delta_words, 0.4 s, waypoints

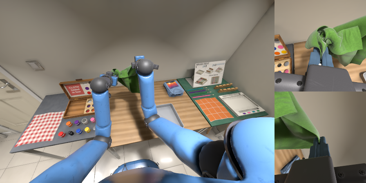R -2 324 550, -16 44 88, -8 -90 43, 2. L -160 394 497, 5 48 88, 98 15 -14, 7. Base. Camera 845, 0 74 68, 100 0 0

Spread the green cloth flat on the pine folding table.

R right 0 tipaway 0 close 2 L up 1 tipaway 0 open 16 B500500500
